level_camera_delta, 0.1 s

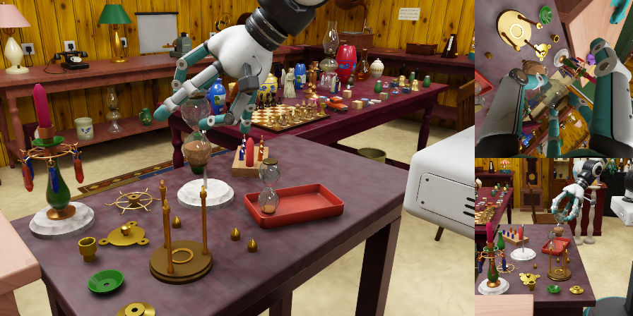R -64 158 614, -64 74 19, -48 -58 66, 44, tips 0 -31 146, 89 -29 145, 18 24 146, -18 24 146, -100 -33 140. Camera 433, 0 37 93, 100 0 0

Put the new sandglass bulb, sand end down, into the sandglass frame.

R475508471500493501485t500507498i500500500m496494497r504495498l500500500
